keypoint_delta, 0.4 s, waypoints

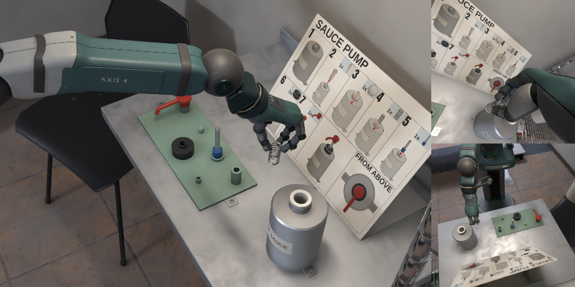R 118 836 752, -1 100 0, 98 1 18, 13, tips 15 31 124, 24 57 125, 6 62 125. Camera 1075, 0 74 67, 100 0 0

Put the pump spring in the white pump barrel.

R542503426514501506489501497t501511497i499496499m500492497
